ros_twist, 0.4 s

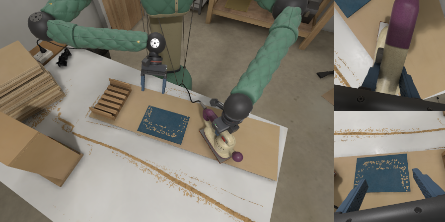R 750 -123 1012, 62 -16 -77, -26 -97 -1, 89. L 974 163 976, -1 0 -100, -36 93 0, 34. Base. Camera 1246 -77 1669, -49 1 -87, 8 100 -3

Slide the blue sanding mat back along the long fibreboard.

right_twist: {linear: {x: 0.000, y: -0.001, z: 0.000}, angular: {x: 0.00, y: 0.00, z: 0.00}}
right_gripper: {position: 0.089}
left_twist: {linear: {x: 0.033, y: -0.023, z: -0.042}, angular: {x: 0.00, y: -0.02, z: 0.35}}
left_gripper: {position: 0.024}
cmd_vel: {linear: {x: 0.000, y: 0.000}, angular: {z: 0.000}}
